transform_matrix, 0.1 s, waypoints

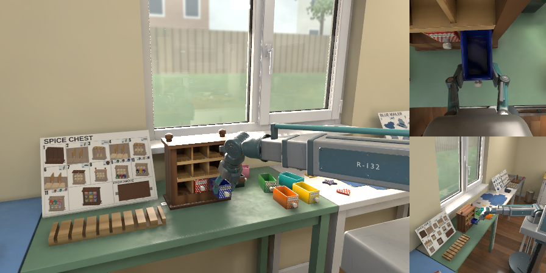R 664 266 886, 50 1 -87, 2 -100 0, 53. Base. Camera -250 652 1318, 92 -31 -23, -32 -95 0
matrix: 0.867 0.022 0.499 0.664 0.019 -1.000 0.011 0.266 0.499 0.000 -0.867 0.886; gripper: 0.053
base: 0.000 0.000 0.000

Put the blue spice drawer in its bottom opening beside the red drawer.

matrix: 0.867 0.020 0.498 0.704 0.018 -1.000 0.009 0.265 0.498 0.001 -0.867 0.887; gripper: 0.044
